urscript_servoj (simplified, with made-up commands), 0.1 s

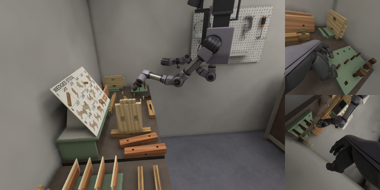R joints -8 0 137 48 -49 -129, 512 -171 1070, 100 -5 6, 5 100 -4, 36, tips 15 21 124, 23 73 126, 5 73 125, -13 73 122, -33 73 109. L joints 33 -3 68 29 -61 26, 681 117 874, 4 -73 -68, -97 -19 15, 11, tips 16 -28 108, 22 -65 109, 5 -43 75, -11 -40 66, -27 -38 60. Torso joints 624. Base. Camera -3 1377 1416, 41 -82 -40, -90 -43 -5
right: servoj([-0.1322, -0.0028, 2.3923, 0.8304, -0.8616, -2.2477])
right: rq_move(158)
right: set_thumb([0.015, 0.021, 0.124])
right: set_index([0.023, 0.073, 0.126])
right: set_middle([0.005, 0.073, 0.125])
right: set_ring([-0.013, 0.073, 0.122])
right: set_little([-0.033, 0.073, 0.109])
left: servoj([0.5771, -0.0529, 1.1837, 0.5103, -1.0577, 0.4573])
left: rq_move(226)
left: set_thumb([0.016, -0.028, 0.108])
left: set_index([0.022, -0.065, 0.109])
left: set_middle([0.005, -0.043, 0.075])
left: set_ring([-0.011, -0.040, 0.066])
left: set_little([-0.027, -0.038, 0.060])
set_torso([0.624])
set_base([0.000, 0.000, 0.0000])

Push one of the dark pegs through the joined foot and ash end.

right: rq_move(159)
right: set_little([-0.034, 0.073, 0.109])
left: servoj([0.5648, -0.0598, 1.1797, 0.5189, -1.0261, 0.4535])
left: rq_move(225)
left: set_thumb([0.016, -0.028, 0.109])
left: set_index([0.022, -0.065, 0.110])
left: set_middle([0.005, -0.043, 0.074])
set_base([0.000, 0.000, 0.0001])
